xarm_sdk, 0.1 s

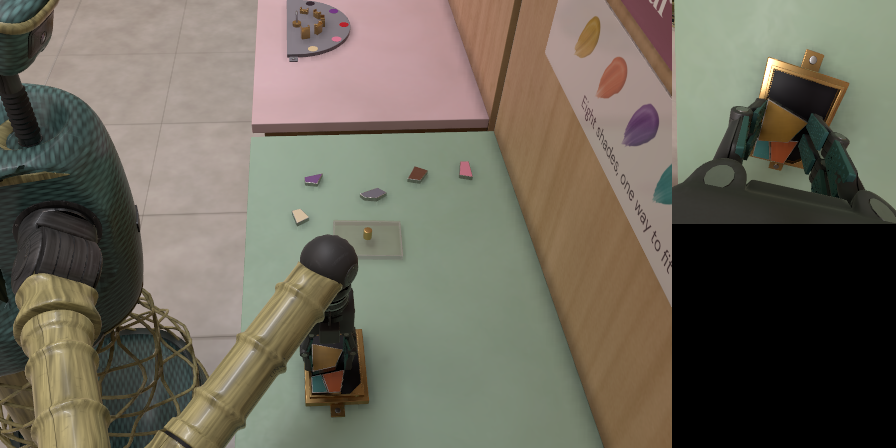R 505 -460 44, 0 0 -100, 98 -20 0, 54. Base. Camera 332 -1133 1052, 19 68 -71, 97 -25 1
arm.set_servo_cartesian([504.9, -460.1, 44.3, -179.8, 0.0, 78.4])
arm.set_gripper_position(412)
base.move(0.0, 0.0, 0.0)

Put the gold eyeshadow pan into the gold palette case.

arm.set_servo_cartesian([503.9, -461.0, 41.9, -179.9, -0.1, 78.4])
arm.set_gripper_position(372)
